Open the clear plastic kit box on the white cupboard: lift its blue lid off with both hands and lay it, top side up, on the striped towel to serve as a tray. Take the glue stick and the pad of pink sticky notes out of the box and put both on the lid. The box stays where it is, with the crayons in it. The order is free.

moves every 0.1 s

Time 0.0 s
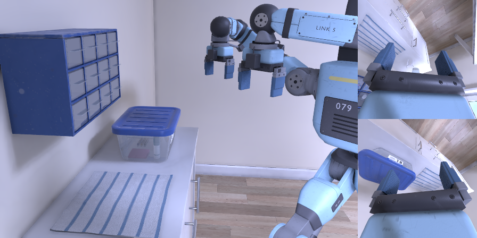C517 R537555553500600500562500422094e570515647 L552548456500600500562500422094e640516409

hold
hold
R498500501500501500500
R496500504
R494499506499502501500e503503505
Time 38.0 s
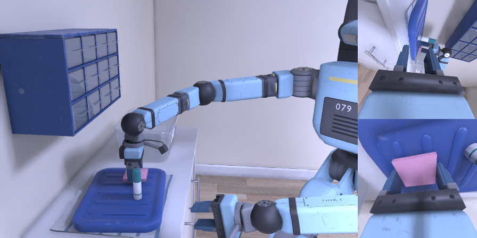C517 R462630490500600500500500400075e523575568 L509624426410524536480403514037e646590389

R500514500
R500506500
hold
R500500500
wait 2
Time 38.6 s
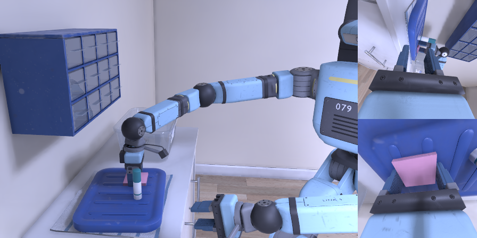C517 R462633489500600500500500400075e524577568 L509624426410524536480403514037e646590389

R500501500
R500501500500500500510
R500501500500500500508
hold
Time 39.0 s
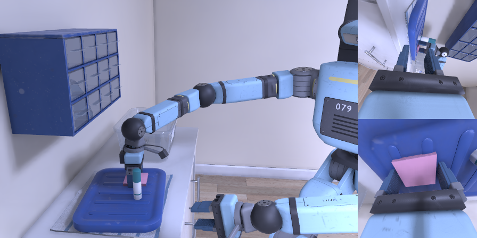C517 R462633489500600500500500400085e524578568 L509624426410524536480403514037e646590389

hold
R500499500
R500494500
R500487500
R501476500
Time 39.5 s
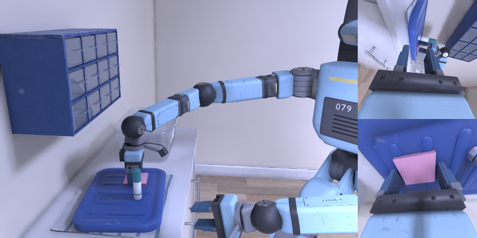C517 R462631489500600500500500400083e523577568 L509624426410524536480403514037e646590389

R503466500500500500511
R512459499
R522459498e498480514
R533466497
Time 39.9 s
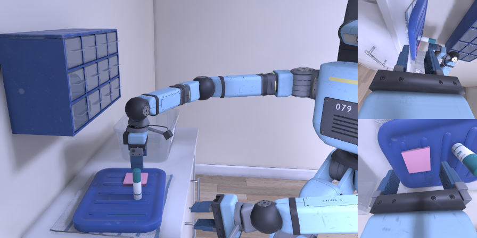C517 R467614489500600500500500400094e523569572 L509624426410524536480403514037e646590389

R543475496
R548482495
R549487495
R543490495
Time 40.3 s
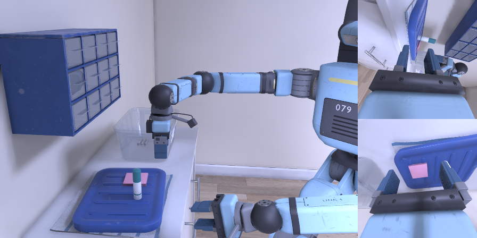C517 R487605487499600500500500400094e523567580 L509624426410524536480403514037e646590389

R535491497
R525494498
R515497498
R507499499
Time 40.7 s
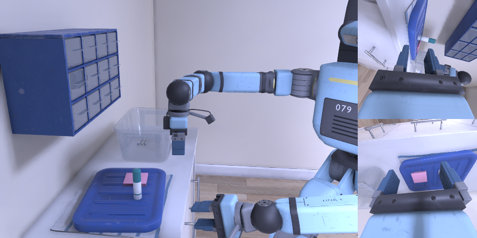C517 R499602486500600500500500400094e523566582 L509624426410524536480403514037e646590389

hold
hold
hold
hold
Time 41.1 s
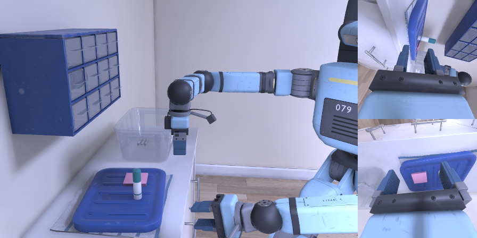C517 R499602486500600500500500400094e523566582 L509624426410524536480403514037e646590389

hold
hold
hold
hold
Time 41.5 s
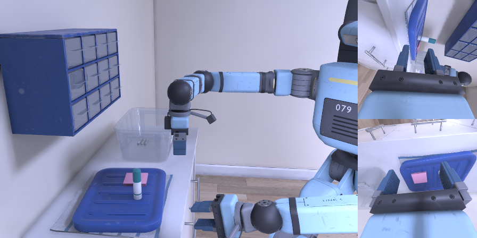C517 R499602486500600500500500400094e523566582 L509624426410524536480403514037e646590389

done
